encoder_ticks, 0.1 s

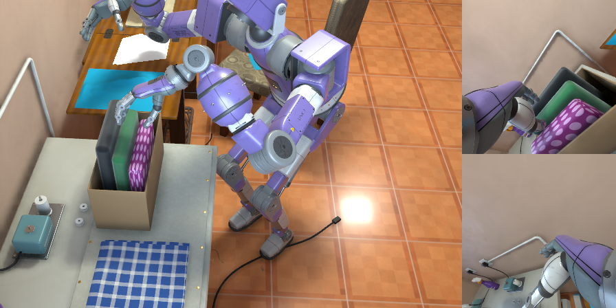R joints 48 58 43 136 -107 92 -73, 452 -328 307, 63 69 -35, 65 -72 -24, 96, tips 15 -12 123, 21 106 124, 4 106 125, -13 107 122. L joints 115 24 -49 113 49 -95 18, 568 21 254, 40 14 -91, -69 70 -20, 48, tips 15 -38 124, 21 -100 125, 4 -102 125, -12 -102 122. Torso joints 274. Camera 1092 857 1140, -50 -49 -72, -73 68 4
2592,2704,2538,3599,832,3092,1216,96,15,-12,123,21,106,124,4,106,125,-13,107,122,3357,2326,1492,3330,2608,968,2247,48,15,-38,124,21,-100,125,4,-102,125,-12,-102,122,274

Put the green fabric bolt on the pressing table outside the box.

2592,2704,2538,3599,832,3092,1216,96,15,-12,123,21,106,124,4,106,125,-13,107,122,3340,2322,1477,3327,2592,975,2251,48,15,-38,124,21,-100,125,4,-102,125,-13,-102,122,274
